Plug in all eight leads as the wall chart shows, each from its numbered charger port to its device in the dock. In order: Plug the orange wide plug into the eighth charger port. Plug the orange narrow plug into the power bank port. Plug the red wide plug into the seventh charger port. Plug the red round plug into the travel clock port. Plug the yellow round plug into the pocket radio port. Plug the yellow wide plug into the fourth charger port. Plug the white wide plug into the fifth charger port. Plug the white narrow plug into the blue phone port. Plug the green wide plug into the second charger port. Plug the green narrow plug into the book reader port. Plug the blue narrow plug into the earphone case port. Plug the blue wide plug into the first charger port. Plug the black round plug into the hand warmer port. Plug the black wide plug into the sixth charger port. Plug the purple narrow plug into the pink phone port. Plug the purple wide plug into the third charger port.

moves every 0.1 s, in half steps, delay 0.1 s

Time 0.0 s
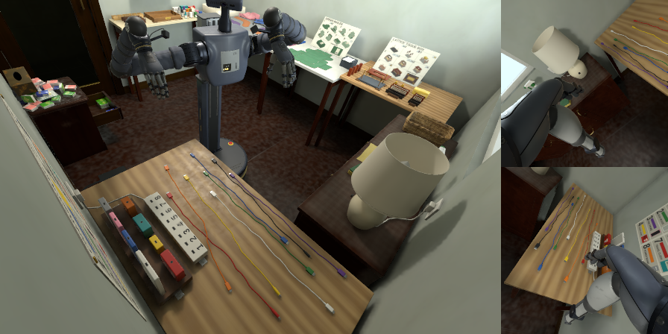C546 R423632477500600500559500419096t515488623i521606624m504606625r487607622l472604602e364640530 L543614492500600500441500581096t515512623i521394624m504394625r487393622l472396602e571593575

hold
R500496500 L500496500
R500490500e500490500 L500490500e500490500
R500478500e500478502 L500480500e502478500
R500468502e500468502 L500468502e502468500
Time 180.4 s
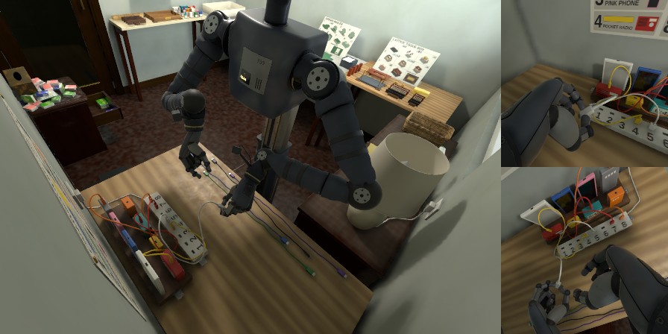C546 R478647381561560448427568492015t515526625i515568625m506543574r490540566l479539559e437642471 L493670363439579492502512599002t518466606i519442608m506455563r490458556l478458551e592621350

R509502491 L448480531499496516500
R508502493 L469488520501498510500
hold
hold
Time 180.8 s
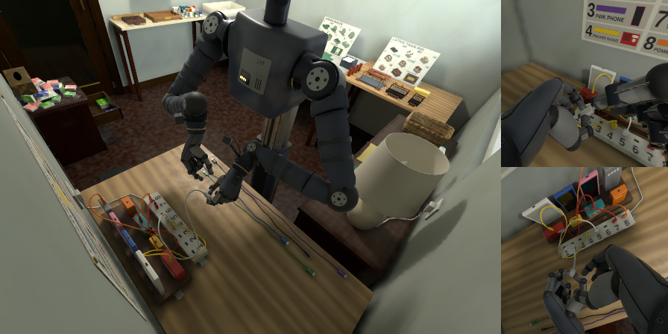C546 R480648379561560448427568492015t515526625i515568625m506543574r490540566l479539559e438642468 L483666369431572490498511599002t518466606i519442608m506455563r490458556l478458551e581631353

hold
L500500500
R500500500
R504508494502500498500
R509520487502500496500
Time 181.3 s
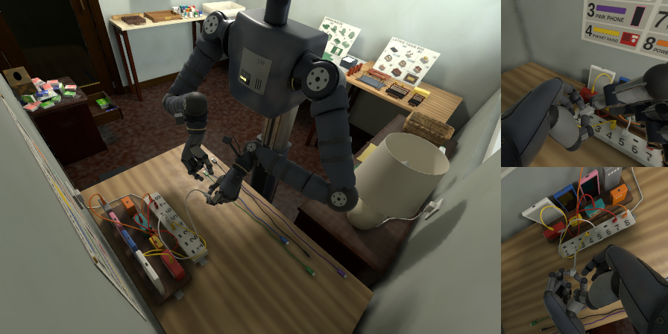C546 R480648379561560448427568492015t515526625i515568625m506543574r490540566l479539559e438642468 L483666369431572490498511599002t518466606i519442608m506455563r490458556l478458551e581631353

R513530485502500496500
R511536485502502494500
R499538488504502494500e505504510
R483538491504500494500e495500514
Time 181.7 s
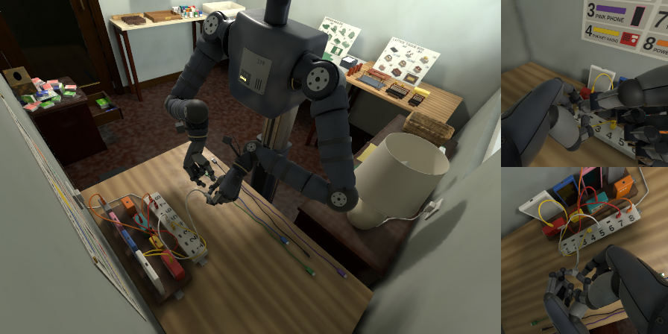C546 R482654376563558449429571494015t515526625i515568625m506543574r490540566l479539559e441644468 L483666369431572490498511599002t518466606i519442608m506455563r490458556l478458551e581631353

R479530491e493500510
R485522487
R495512484 Lt501495498i501506496r500499500
R501506486
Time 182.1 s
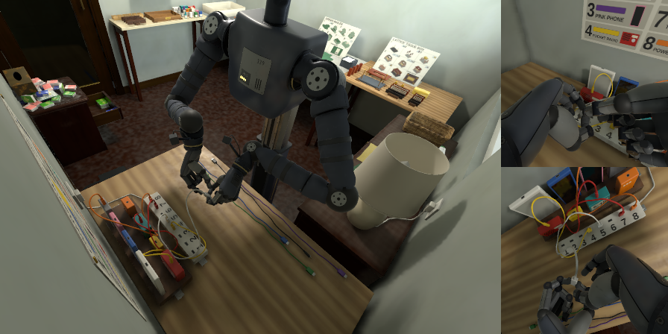C546 R479660374565557450431573495015t515526625i515568625m506543574r490540566l479539559e440644470 L483666369431572490498511599002t518466606i519442608m506455563r490458556l478458551e581631353

R503500492
hold
R500500500
hold
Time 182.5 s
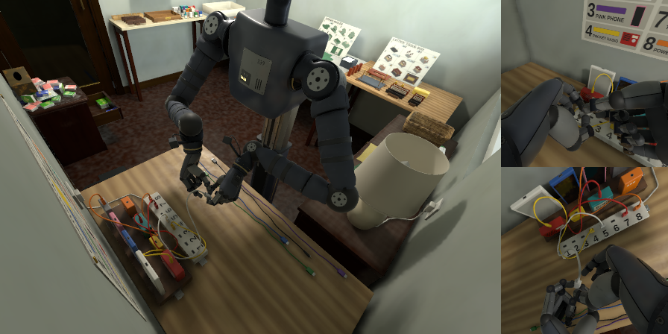C546 R479661372565558450431573495015t515526625i515568625m506543574r490540566l479539559e441644468 L483666369431572490498511599003t518466606i518442608m506455563r490457556l478458550e581631353

hold
hold
hold
hold
R504500498t500506500i500496500
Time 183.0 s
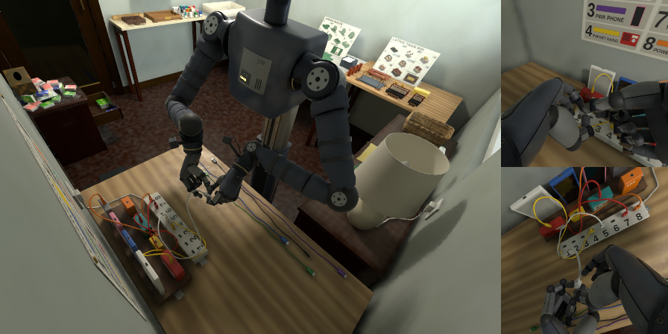C546 R479661372565558450431573495015t515526625i515568625m506543574r490540566l479539559e441644468 L483666369431572490498511599003t518466606i518442608m506455563r490457556l478458550e581631353

R508502493
R507504491t500506500i500496500
R506504494500500502500t500505500i500495500
R504502498t500505500
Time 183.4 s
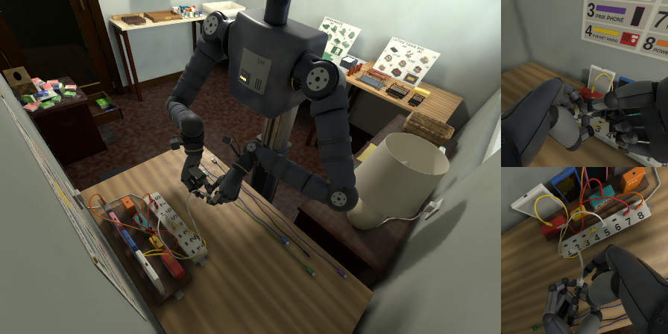C546 R480662371565558450431573495007t515531625i515564625m506543574r490540566l479539559e442644467 L483666369431572490498511599003t518466606i518442608m506455563r490457556l478458550e581631353

R502500500t500505500i500495500
Rt500505500i501495500
Rt500501500i501495500
hold
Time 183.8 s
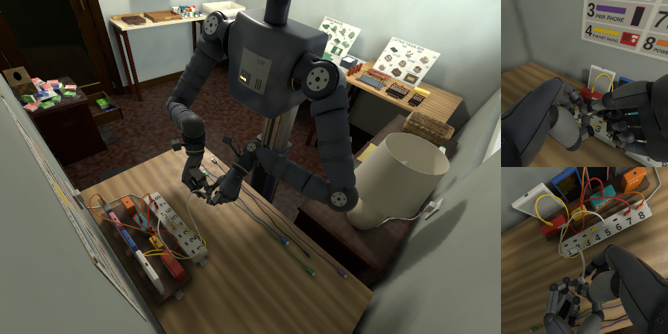C546 R481662371564558450431572495000t515536625i516558626m506543574r490540566l479539559e442644467 L483666369431572490498511599003t518466606i518442608m506455563r490457556l478458550e581631353

Rt500506498i500496498
Rt501512496i501493497m500500497r500500498l500501498
Rt501514495i501490496r500500497l501500497
Rm500500497r500500497l501500497
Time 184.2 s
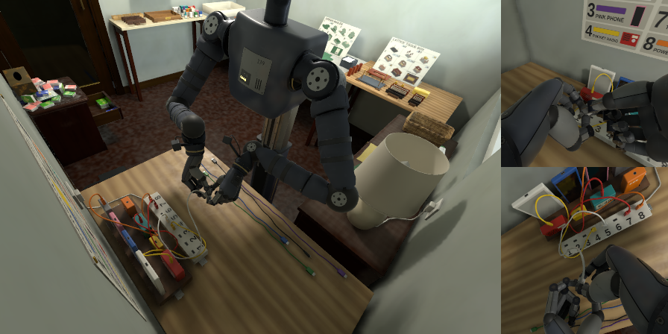C546 R481662371564558450431572495000t515537625i516557625m506543573r490540565l479539559e442644467 L483666369431572490498511599003t518466606i518442608m506455563r490457556l478458550e581631353

Rt501512496i502489496m500500497r500500497l501501497
Rm500500497r500500497l501500498
Rm500500497r500500497l500500498
Rm500500497r500500497l500500498
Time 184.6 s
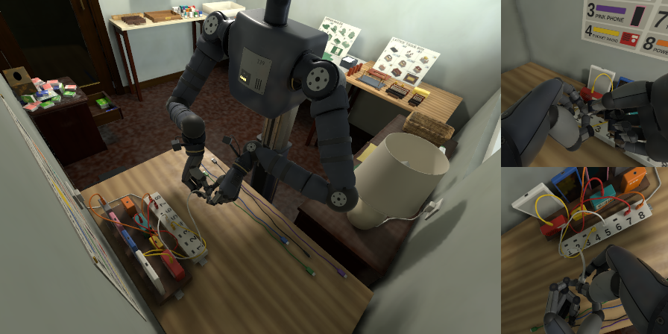C546 R481662371564558450431572495000t515538624i516557625m506544569r490540561l479540555e442644467 L483666369431572490498511599003t518466606i518442608m506455563r490457556l478458550e581631353

hold
Rm500500497r500501498l500501498 Lt499496498i501505497
Lt500499499i500502499
Rm500500497r500501498 Lt500501500i500499500
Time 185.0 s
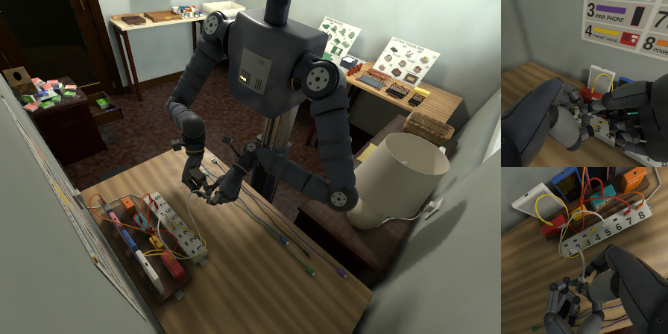C546 R481662371564558450431572495000t515538624i516557625m507544566r490540558l479540553e442644467 L483666369431572490498511599003t518466606i518442608m506455563r490457556l478458550e581631353

Lt500503501i500498500
Rm500501498r500501499l500501499 Lt500504501i500497500
Lt500504500i499496500
Lt500506500i499492500m500501505r500502503l500502504
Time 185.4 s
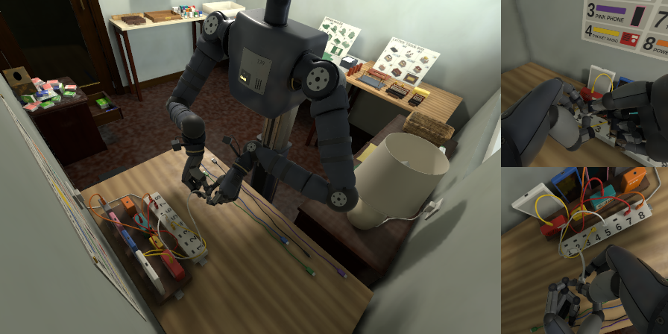C546 R481662371564558450431572495000t515538624i516557625m507544563r490541557l478541552e442644467 L483666369431572490498512599007t518469607i518440608m506455563r490457556l478458550e581631353

Rt502511496r499502499 Lt499504500m500502507r500503504l500501503
Lt499502500m500502508r500502506l501502505
Lm500500506l501501503
hold
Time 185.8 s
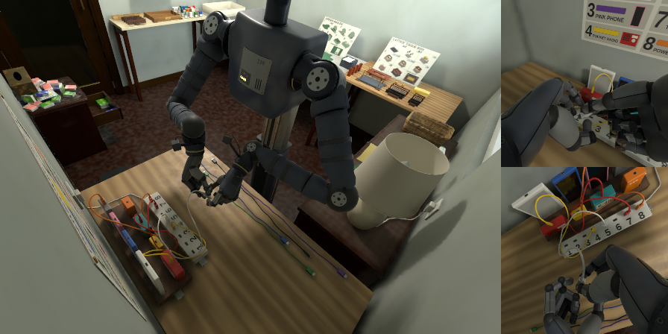C546 R481662371564558450431572495000t515538624i516557625m507545563r490543556l478542551e442644467 L483666369431572490498511599015t517474607i517432608m506457570r490460560l478460554e581631353

Lm500500502r500500502l500500502
R498498500 L502500500r500500502
R484492505 L512506499m500500501r500500502l500500502
R469486510500498502500 L524512498r500500502l500500502
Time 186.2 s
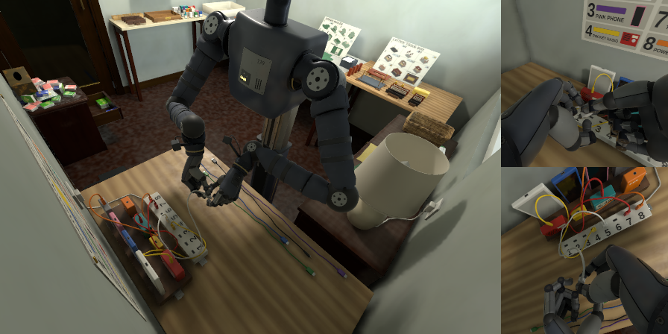C546 R481662371564558450431572495000t515538624i516557625m507545563r490543556l478542551e442644467 L483666369431572490498512599015t517474607i517432608m506457574r490460564l478461558e581631353

R464486502499492508500 L523514486500500496500
R465490490495486516500 L514514475502502494500
R465494478492482525500 L504512466501506490500
R460498471492480529500 L496510464503510486500
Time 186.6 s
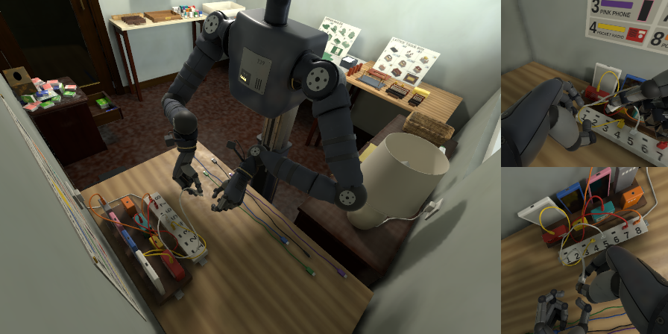C546 R473659370563562453426566488000t515538624i516557625m507545563r490543556l478542551e438641467 L488669366434574491499511599015t517474607i517432608m506456574r490460566l478461559e586628353

R456498469492478529500e469470484 L492508462503510484500l501500500e496468474
R454496467492478529500e469468486 L487506461503510484500
R454496467492478527500 L487508457503510482500
R456496467490478527500 L487508457503510482500
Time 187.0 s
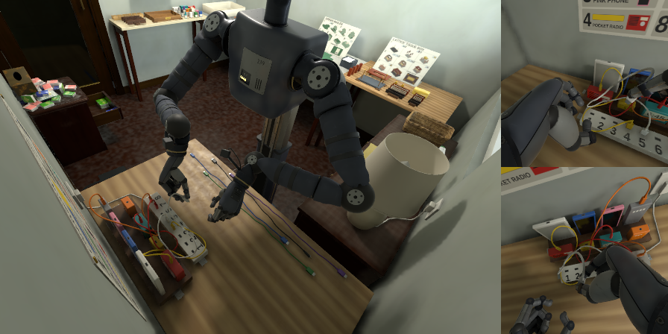C546 R464659363556572458417548472000t515538624i516557625m507545563r490543556l478542551e432635464 L486671357442582498508508599015t517474607i517432608m506456574r490460566l479461559e586622348

R456496467490480529500 L487508457503510484500
R456496467490480529500 L487506455503508484500
R454496465492480529500 L487506455503508484500
R448498463492478529500 L487506459503508486500
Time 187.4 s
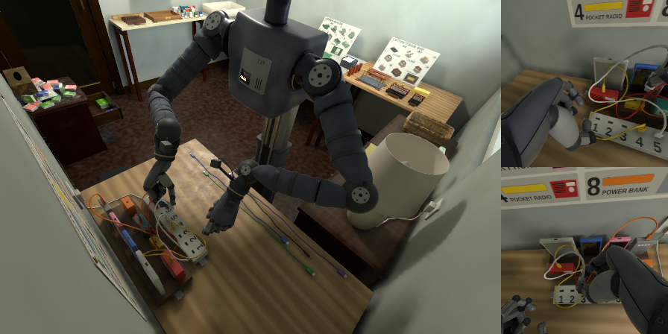C546 R454659356547580461415528455000t515538624i516557625m507545563r490543556l478542551e428631461 L484673348453588503515504599015t517474607i517432608m506456574r490460566l479461559e585617344

R435496452492480527500e479468483 L488506467503508486500
R422498445492482525500e480464477 L490506473501508488500
R418500441492482525500e488466473 L493504478501506492500
R422504445492482525500e494472472 L495502482502504494500
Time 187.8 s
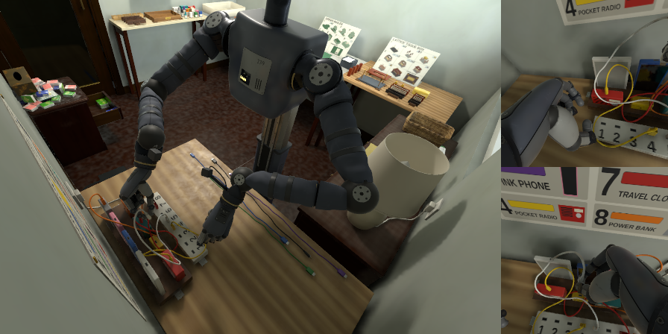C546 R439659345536586463419509442000t515538624i516557625m507545563r490543556l478542551e424624457 L482675341462592508521501598015t517474607i517432608m506456574r490460566l479461559e582614341

R439516456493486518500e501482478
R460530471495490512500 L500500498
R481542487497494508500
R496546496496498504500
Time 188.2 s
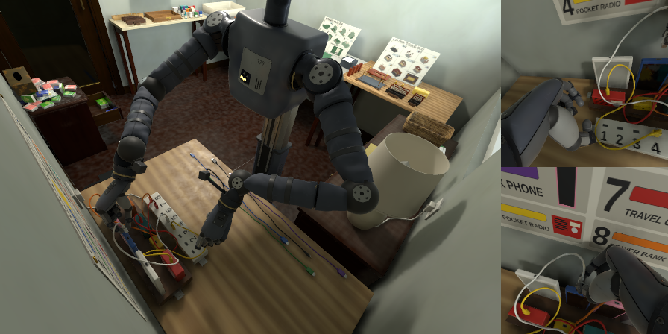C546 R427663337529588463425497434000t515538624i516557625m507545563r490543556l478542551e424620452 L481675339464593509523500597015t517474607i517432608m506456574r490460566l479461559e581613341

R502532500498500502500
hold
R502500502
R502500502
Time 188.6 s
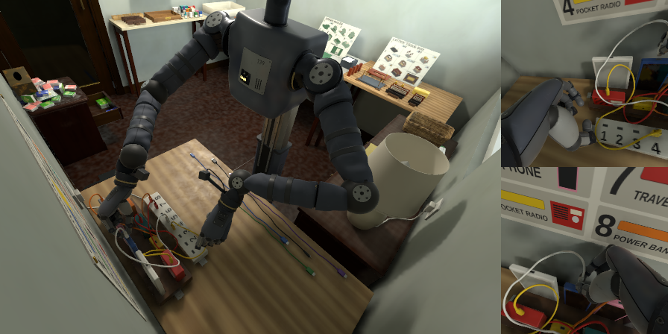C546 R427668337528588462426495433000t515538624i516557625m507545563r490543556l478542551e426622452 L481675339464593509523500597015t517474607i517432608m506456574r490460566l479461559e581613341

hold
hold
R500504502498500502500
R498508504496500502500
R498512504
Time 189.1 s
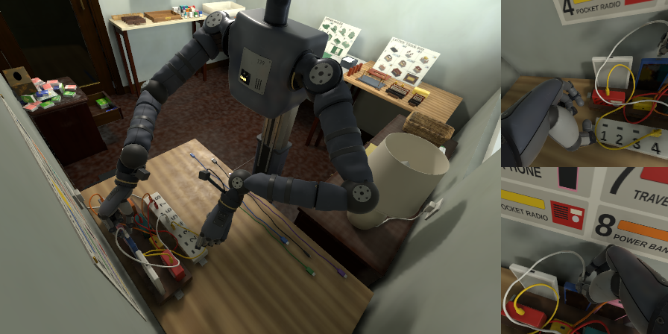C546 R427669337528588462426494433000t515538624i516557625m507545563r490543556l478542551e426623452 L481675339464593509523500597015t517474607i517432608m506456574r490460566l479461559e581613341

R498510500
R500508500
R500508500
R500512502
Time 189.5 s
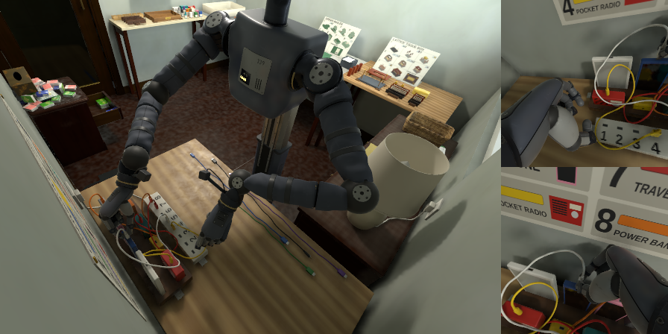C546 R427671337527588461426493433000t515538624i516557625m507545563r490543556l478542551e427624453 L481675340464593509523500597015t517474607i517432608m506456574r490460566l479461559e581613341

R500514502
hold
hold
Rt502513496i502486495
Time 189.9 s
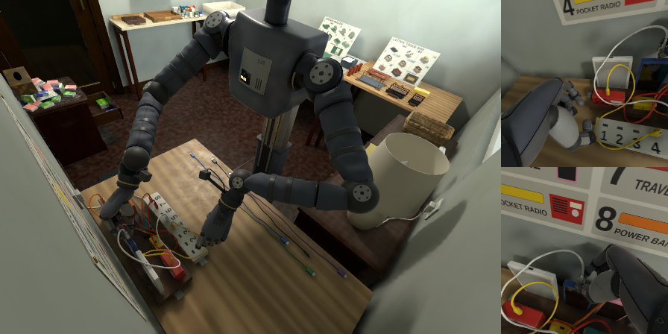C546 R427671337527588460426493433000t516538624i516557625m507545563r490543556l478542551e427624453 L482675340464593509523500597015t517474607i517432608m506456574r490460566l479461559e581613341

R498512502t503521492i504479491m500500501r500500501
R500516504t503525489i505475488
R500520506
R500524506t502525489r500500499
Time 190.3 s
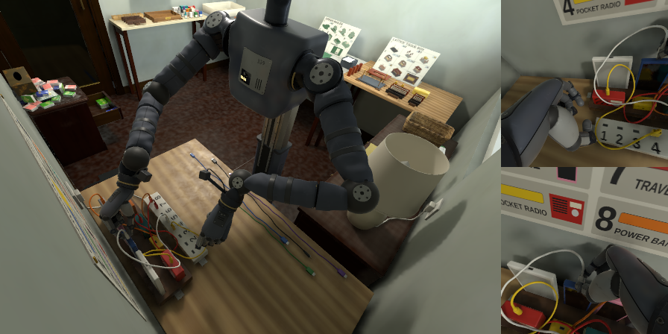C546 R427671337527587460426493433000t517539624i516557625m507545563r490543556l478542551e427624453 L482675340464593509523500597015t517474607i517432608m506456574r490460566l479461559e581613341

R498526506m500500499
R498528506
R496530504
hold
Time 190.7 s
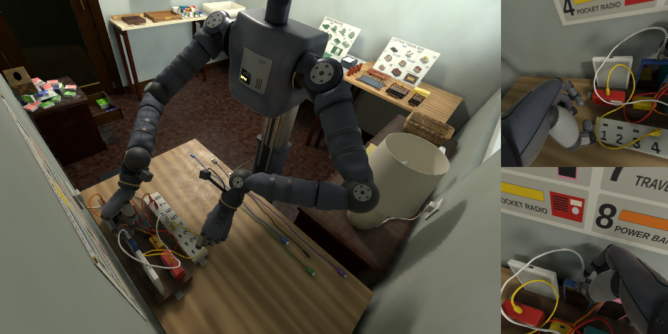C546 R427672338527587459426492433000t517539624i516557625m507545563r490543556l478542551e427625454 L482675340463593508523500597015t517474607i517432608m506456574r490460566l479461559e581613341

hold
hold
R500514502t500512496i502486495 L514504495500502498500t500498499i500502499
R500508502t501500500i500499500 L532508492498506496500t500495498i500504498m500500498r500500498l500500499
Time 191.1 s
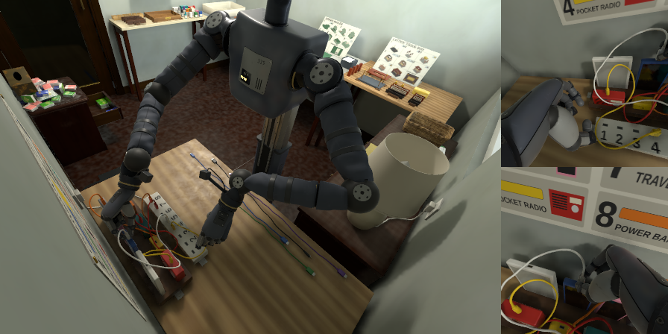C546 R427673338527587459426492433000t517539624i516557625m507545562r490543556l478542551e427625454 L482675340464593509523500597015t517474607i517432608m506456574r490460566l479461559e581613341

R498506500t500499500i500501500 L552510491496510494500t500498500i500501500m499500500r499500500l500501500
R500504498t500498500i500503500 L563510490495512492500t500497499i500502499m500500499r500500499l500500499e552462501
Rt500497500i500503500 L569510489495512492500t500502501i500499501m500500501r500500501l500500501
R500498500t499491500i499508500m500500502r500499502l500499501 L569510489495514492500
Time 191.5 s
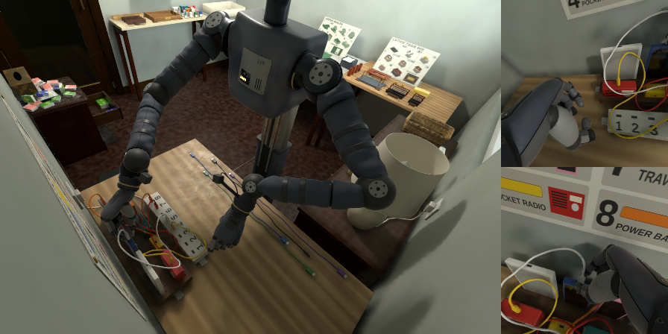C546 R427673337527588461426493433001t517536624i516560625m507545562r490543556l478542551e427625453 L493677338469595508530502595010t517470606i518435607m506457573r490460565l479461559e590608341

Rt498490500i499508500m500497504r500497503l501497503 L572512491497514492500
R498494504i499505500m500499507r500498506l501498505 L571510489495514492500
R493478512i500502500m500500504r500499504 L572510491495514492500
R488456525m500500503l500500502e470484526 L569512489495512492500
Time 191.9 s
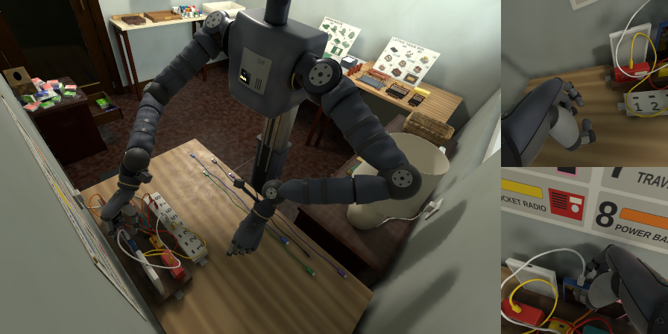C546 R427672338527588461426493433013t515527624i515568626m507543568r490540561l479539555e427625453 L509679336475596508540503592013t517473607i518434608m506457574r490460566l479461560e602600343

R489440541m500500502r500500502l500501503e461480541 L569512489495512492500
R496436556e459484553 L570510491495514492500
R510442563502502496500m499500502r500500502l500500502e467490554 L570510491495514492500
R526452562503506492500m499500502r500500502l500500501e477496548 L570510491495512492500
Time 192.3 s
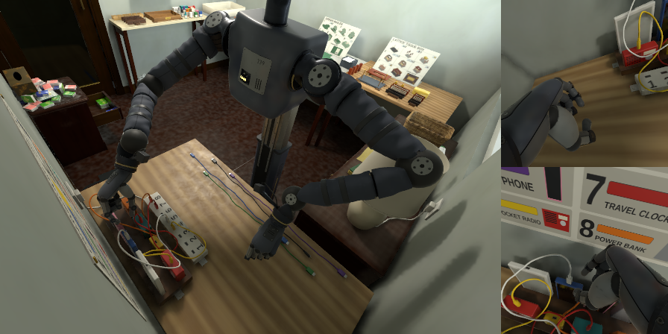C546 R425660347527588460425493434014t515526624i515568626m507543570r490540563l478540558e420622461 L524682334481598507549503587013t517473607i518434608m506457574r490460566l479461560e611591347

R541470551505514482500m500500502r500500502e492504533 L571510489495512492500
R553486539506518474500m500500502r500500502l501500501 L571512489497514492500
R560498532508522471500m500500502 L571512487495514492500
R564502532510522471500m500501502 L569512489495512492500
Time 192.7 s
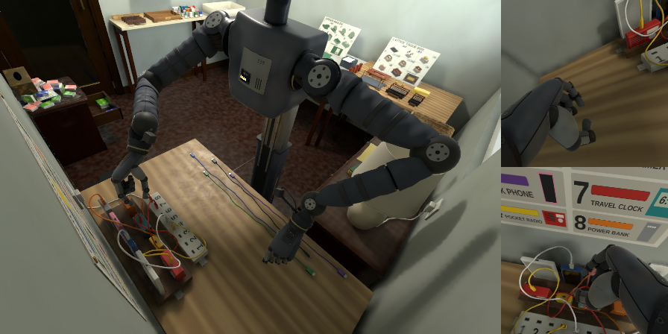C546 R434654358535585460418506442014t515526624i515568626m506543573r490540566l479539559e418622469 L539684332488599506557502582013t517473607i518434608m506457574r490460566l479461560e617583351

R566504534510522469500 L570514491495512492500
R566504534508522469500 L570518491495514492500
R566502534508522471500e520524503 L567522490497512492500
R566502532508522471500e520524501 L566528492498508494500
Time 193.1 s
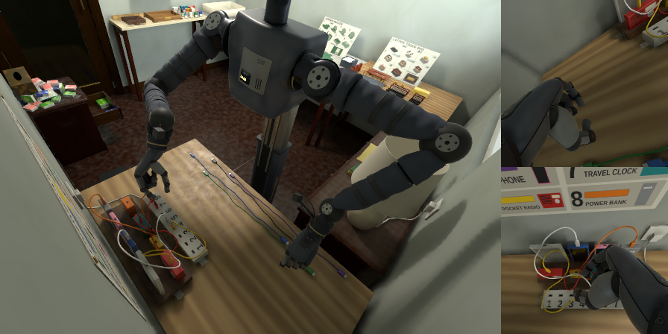C546 R449655365546579458414528458015t515526624i515568626m506543574r490540566l479539559e422629470 L554688330494600503565502576013t517473607i518434608m506457574r490460566l479461560e621576354

R566504532508522471500e524526502 L562534492498506496500
R566504534508522471500 L560538492498506496500
R564502534508520471500 L559540490498506496500
R564502534508520471500 L558542492498506496500
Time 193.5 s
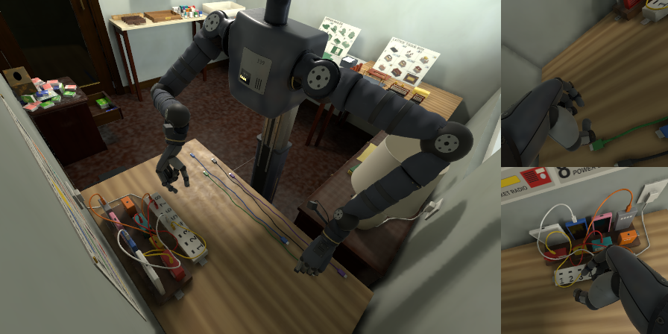C546 R463655372554571454416548474015t515526624i515568626m506544574r490540566l479539559e427634471 L568695328497600502568501573013t517473607i518434608m506457574r490460566l479461560e621576354

R564502532508520471500 L554538493498506496500
R560504530508520473500 L548532493
R546502523507516480500 L538526496498504498500
R529502516503510488500e514512503 L526518496
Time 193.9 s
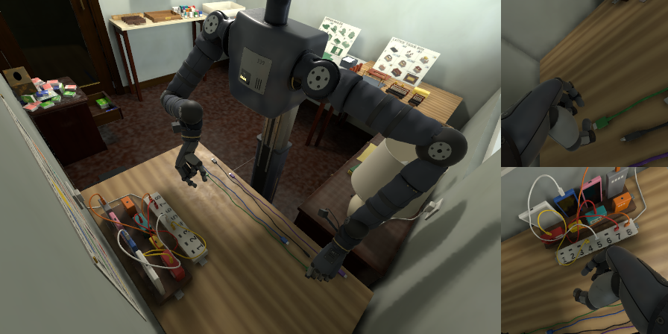C546 R476655379560562450424565490015t515526624i515568626m506544574r490540566l479539559e435641472 L579703327499600501571500571013t517473607i518434608m506457574r490460566l479461560e620579353

R515500509502504494500 L512510497
hold
hold
hold
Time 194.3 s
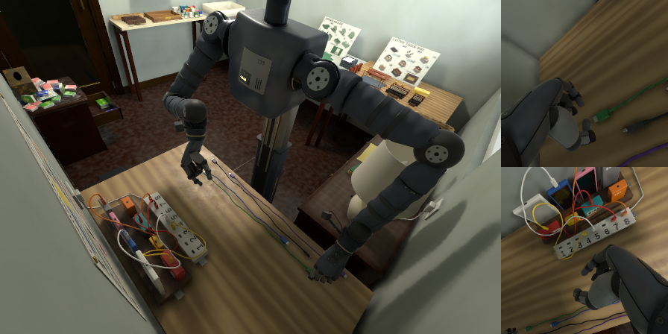C546 R479655380561560448427568493015t515526624i515568626m506544574r490540566l479539559e437643473 L581705326500600500572500570013t517473607i518434608m506457574r490460566l479461560e620581353

L498520506
L497542512500502500500
L497546512
L496536506
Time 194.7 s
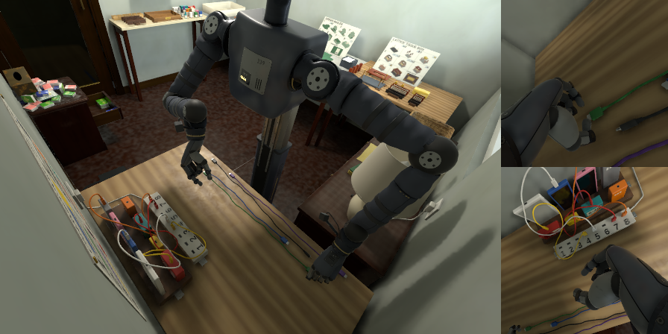C546 R479655380561560449427568493015t515526624i515568626m506544574r490540566l479539559e437643473 L581710328500600500572500569013t517473607i518434608m506457574r490460566l479461560e618585352

L498528504500500498500
L498522504
hold
L500504500
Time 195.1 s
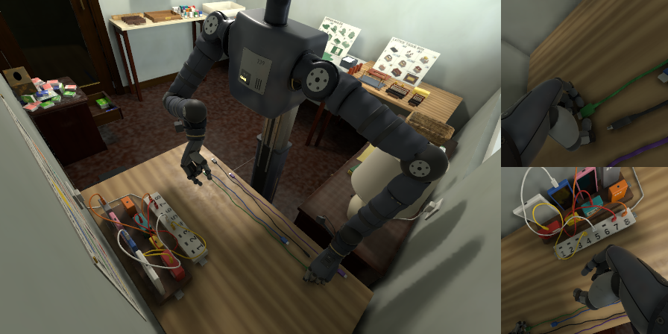C546 R479655380561560449427568493015t515526624i515568626m506544574r490540566l479539559e437643473 L580716329500600500572500569013t517473607i518434607m506457574r490460566l479461560e616591351

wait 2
Lt500496500i500504501
Lt500495500
Li500505501
Lt500497500i500505500
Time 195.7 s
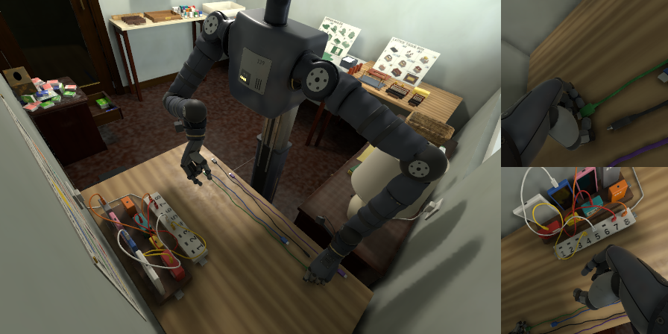C546 R479655380561560449427568493015t515526624i515568626m506544574r490540566l479539559e437643473 L581716328500600500572500569008t517470607i518437608m506457574r490460566l479461560e616591351

Li500505500
Lt500502499i500501499
Lt501499498i501503498m500500498r500500498l500500498
Lt501496497i501505497m500500497r500500497l501500497
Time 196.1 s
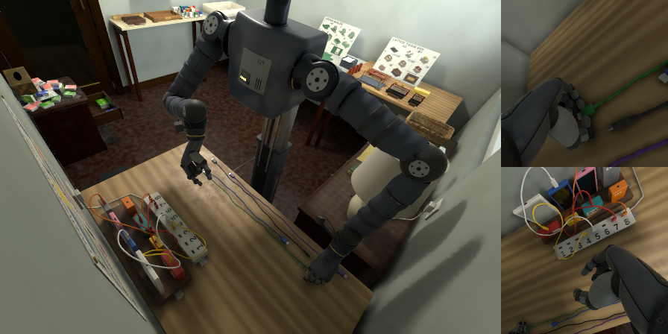C546 R479655380561560449427568493015t515526624i515568626m506544574r490540566l479539559e437643473 L580716328500600500572500569006t517469607i518439608m506457574r490460566l479461560e616591351

Lt501495498m500500497r500500497
Lt500494498i501506498m500500497r500500497l501499497
Lm500500497r500500497
Lt500495498m500500497r500500497l500500498
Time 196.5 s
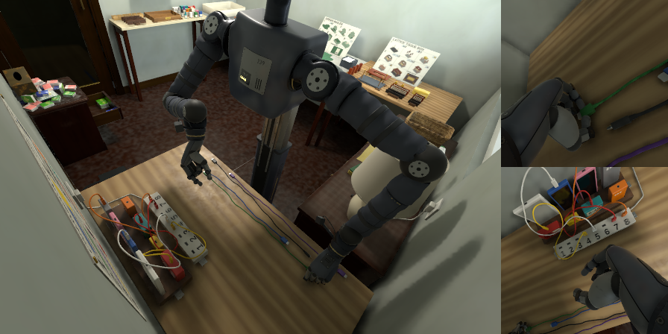C546 R479655380561560449427568493015t515526624i515568626m506544574r490540566l479539559e437643473 L581716329500600500572500569005t518468606i518440607m506456570r490460562l479461556e616591351

L500496500m500500497r500500497l500500498
L494480502
L488456505500498502500m500500497r500499497l500499498
L477432510503492510500
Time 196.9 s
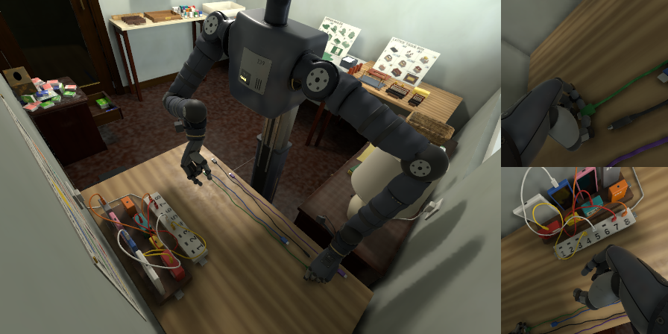C546 R479655380561560449427568493015t515526624i515568626m506544574r490540566l479539559e437643473 L580714329500600500572500569004t518468606i518440608m506456566r490460559l479460553e617590351

L467416514503484516500
L453410519505480520500m500499498r500499499l500499499
L443414524505480522500
L428434529505480522500
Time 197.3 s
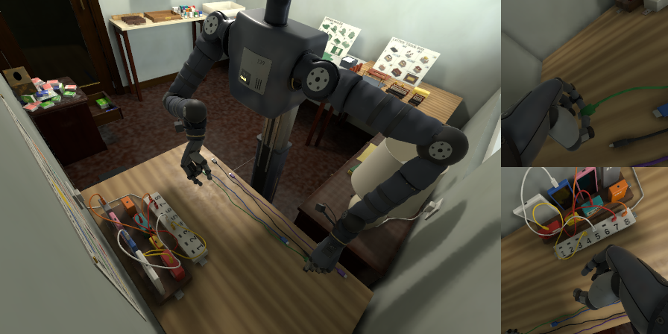C546 R479655380561560449427568493015t515526624i515568626m506544574r490540566l479539559e437643473 L573698331491600502565505576005t518468606i518440608m506456564r490459557l478459552e621577354

L412456534508478524500r499499499
L402474538508478524500
L400482539506478524500
L402484540506478524500
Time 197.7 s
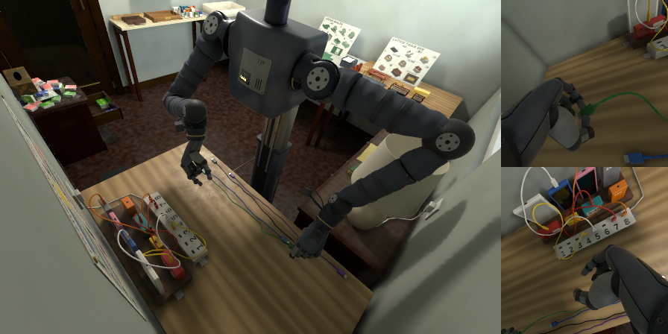C546 R479655380561560449427568493015t515526624i515568626m506544574r490540566l479539559e437643473 L555687338474596503551511586005t518468606i518440608m506455563r490458556l478458551e622576355

R500500500 L402484540506478524500
R506502496 L400484541505480522500e462564476
R511504489 L400486541505480522500
R515506483 L400484539506478524500
